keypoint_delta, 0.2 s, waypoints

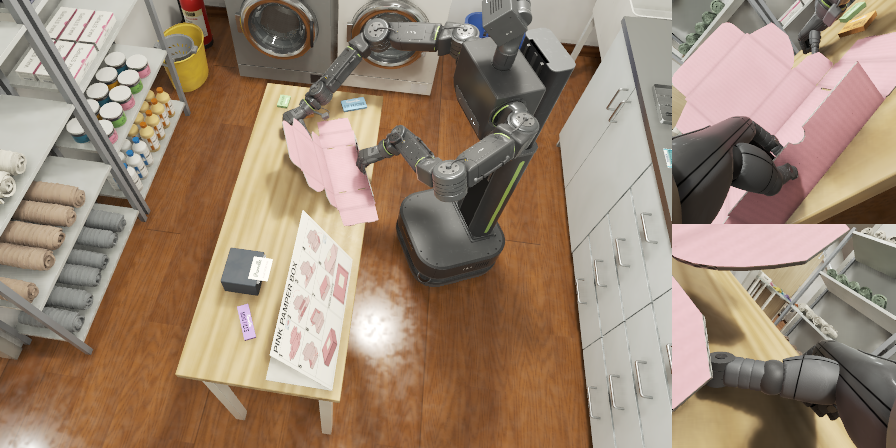R -170 1450 1273, -29 93 -23, -82 -37 -44, 27, tips 91 -5 63, 18 35 53, 4 34 54, -8 31 49, -18 32 46. L 114 1404 1090, -10 100 1, 100 10 -1, 0, tips 16 -38 103, 18 -47 105, 2 -44 105, -10 -42 103, -25 -42 92. Base. Camera 1448, 1 86 52, 100 -1 0

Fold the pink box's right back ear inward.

R540489505494500506497504518t500500500i500500500m500499501r500500500l500499501 L499507500502501499502501499t505460466i498527484m502513492r501509496l501502499 B500500500
